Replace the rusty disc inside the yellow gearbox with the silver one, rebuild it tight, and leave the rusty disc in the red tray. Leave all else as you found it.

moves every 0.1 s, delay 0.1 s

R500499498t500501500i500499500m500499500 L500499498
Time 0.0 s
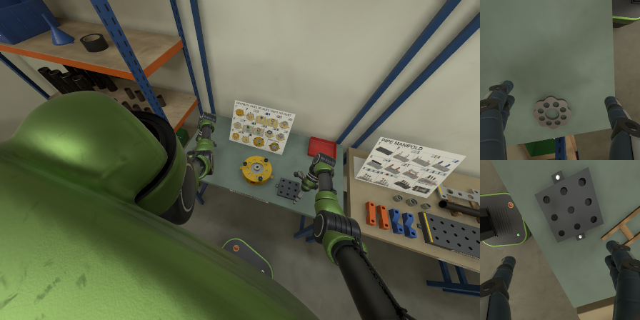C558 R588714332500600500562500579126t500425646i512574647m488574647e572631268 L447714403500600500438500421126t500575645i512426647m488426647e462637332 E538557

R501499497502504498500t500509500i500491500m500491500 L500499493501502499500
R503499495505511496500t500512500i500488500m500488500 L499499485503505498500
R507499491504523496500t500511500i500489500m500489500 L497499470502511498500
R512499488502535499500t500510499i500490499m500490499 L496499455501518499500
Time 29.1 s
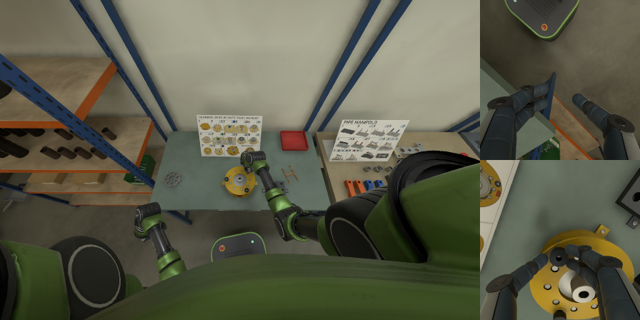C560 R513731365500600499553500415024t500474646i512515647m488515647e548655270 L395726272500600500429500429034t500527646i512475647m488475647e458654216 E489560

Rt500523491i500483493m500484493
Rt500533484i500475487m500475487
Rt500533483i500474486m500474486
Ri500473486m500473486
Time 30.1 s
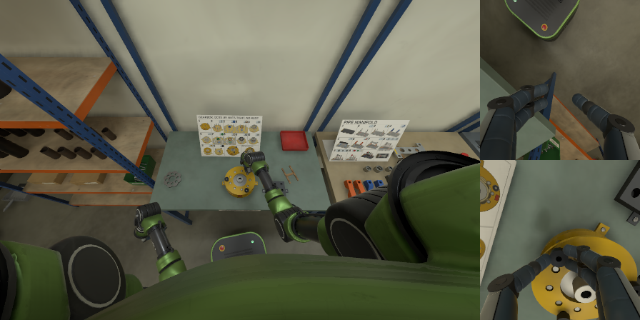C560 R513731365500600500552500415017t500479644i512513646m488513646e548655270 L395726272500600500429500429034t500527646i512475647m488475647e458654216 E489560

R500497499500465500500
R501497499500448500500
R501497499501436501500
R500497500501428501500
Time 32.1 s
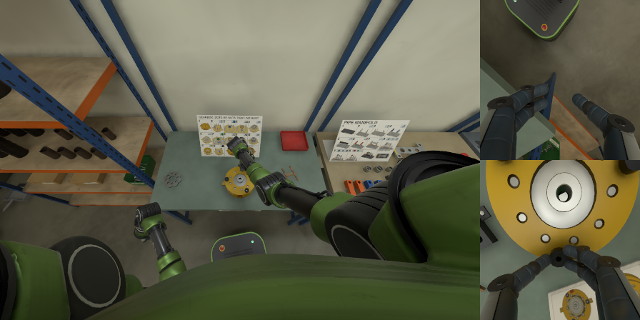C560 R512731365498600500403498525017t500479644i512513646m488513646e532642299 L395726271500600500429500429034t500527646i512475647m488475647e458654216 E489560

R502497498501419498500
R502497498501420499500
R502498498502420499500t500531484i500472485
R502498498502421500500
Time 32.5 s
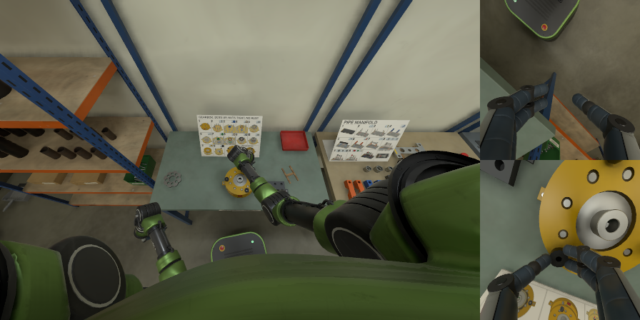C560 R512731365499600498420498440017t500479644i512513646m488513646e537650284 L395726272500600500429500429034t500527646i512475647m488475647e458654216 E489560

R502497499502426500500
R502497499502432500500t500529485i500474486m500475487
R501497500502446501500t500515495i500487495m500487495
R501497500502463501500t500499500i500500501m500500501
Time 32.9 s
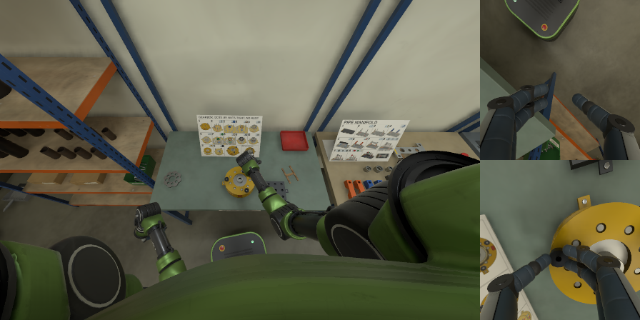C560 R512730365501600499497499400017t500479644i512513646m488513646e546655271 L395726272500600500429500429034t500527646i512475647m488475647e458654216 E489560

R501497500502479501500t500498500i500502500m500501500
Rt500497499i500502499m500502499
Rt500497500i500503499m500503499
Rt500494500i500510499m500510499
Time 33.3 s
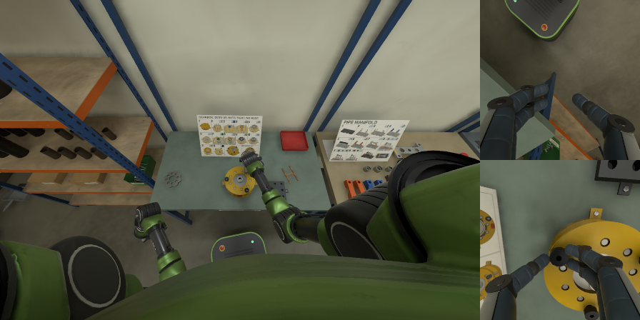C560 R513730365501600501515500401023t500476644i512516646m488516647e547655270 L395726272500600500429500429034t500527646i512475647m488475647e458654216 E489560

Rt500496501i500510500m500511500
Rt500499501
Rt500502501m500503500
R500500498t500502501i500501500
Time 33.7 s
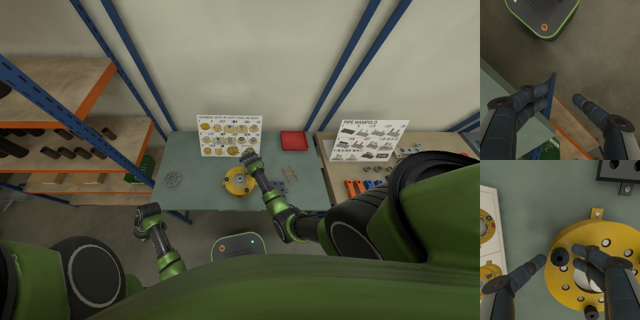C560 R513730365500600500515500401036t500472645i512525646m488526646e547655269 L395726272500600500429500429034t500527646i512475647m488475647e458654216 E489560

R500501498m500499500
hold
hold
hold
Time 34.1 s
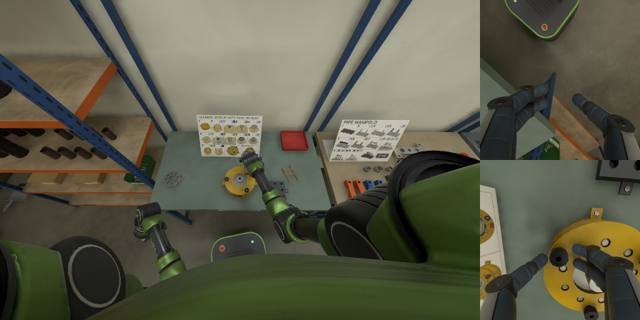C560 R513730365500600500515500401035t500474645i512526646m488526646e547655269 L395726272500600500429500429034t500527646i512475647m488475647e458654216 E489560

R500499499500503500500
R500499498500518500500
R500498498500536500500
R500497499500552500500
R500497500500565500500
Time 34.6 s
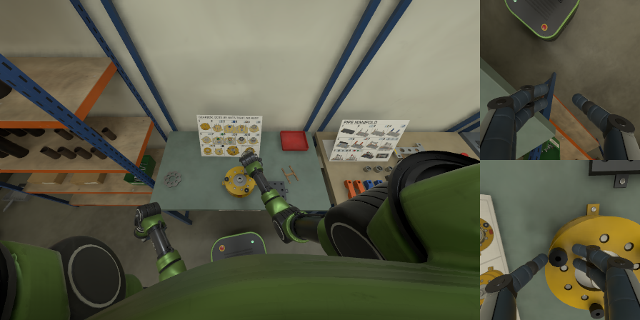C560 R512730365500600499492499400035t500474645i512526646m488526646e545655271 L395726272500600500429500429034t500527646i512475647m488475647e458654216 E489560

R500496501501573500500
R500497502501578499500
R500497502501580499500
R501498501500581499500
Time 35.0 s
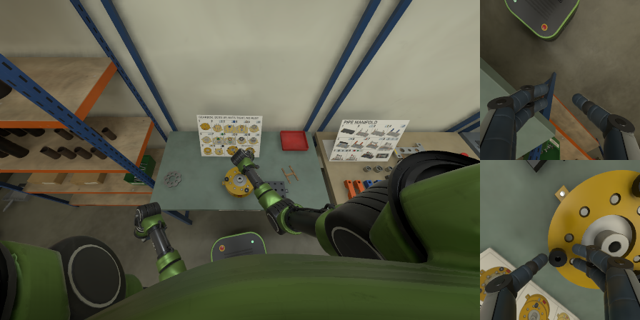C560 R512730365499600500423499436035t500474645i512526646m488526646e538651282 L395726272500600500429500429034t500527646i512475647m488475647e458654216 E489560

R501498500499581499500
R502498499499581499500
R501498499498580499500
R502498499498580499500
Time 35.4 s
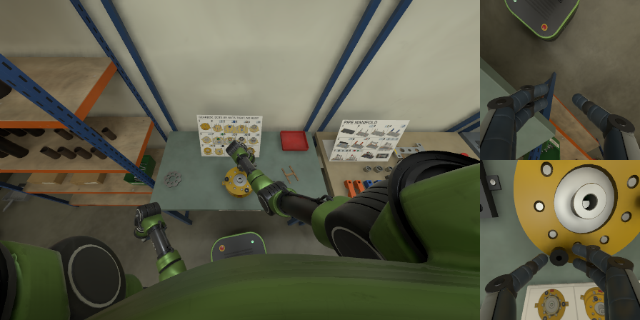C560 R512730365499600501400498509035t500474645i512526646m488526646e533645293 L395726272500600500429500429034t500527646i512475647m488475647e458654216 E489560

R502498499498580500500
R502498498498581500500
R502498498498581501500
R501498498499581501500
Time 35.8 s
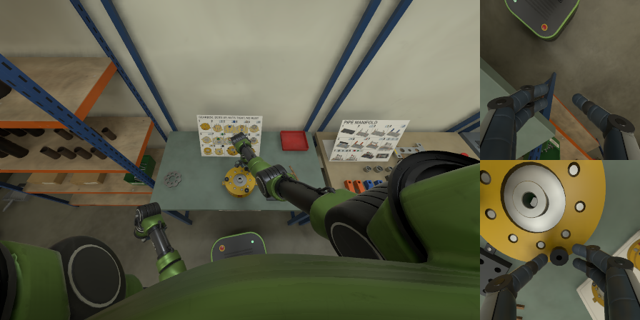C560 R513730365500600502445499583035t500474645i512526646m488526646e532638306 L395726272500600500429500429034t500527646i512475647m488475647e458654216 E489560

R501498498499581502500
R501498498499581502500
R501499497499581502500
R500499498500581502500
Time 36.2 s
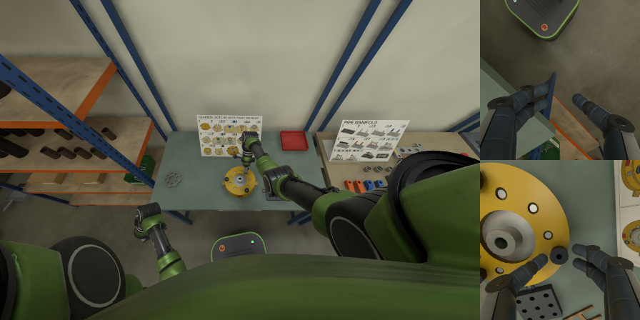C560 R513730365502600501530498595035t500474645i512526646m488526646e539641304 L395726271500600500429500429034t500527646i512475647m488475647e458654216 E489560

R500499498500581502500
R499498498501581502500
R499499498501581502500
R499500498502581502500
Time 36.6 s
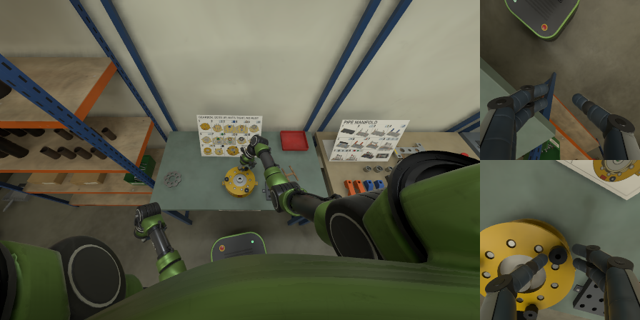C560 R513730365503600499597498525035t500474645i512526646m488526646e546651286 L395726272500600500429500429034t500527646i512475647m488475647e458654216 E489560

R499501498502579502500
R499501499503574502500
R498500500503568502500i500499500m500499500
R498500500503553502500i500496500m500496500
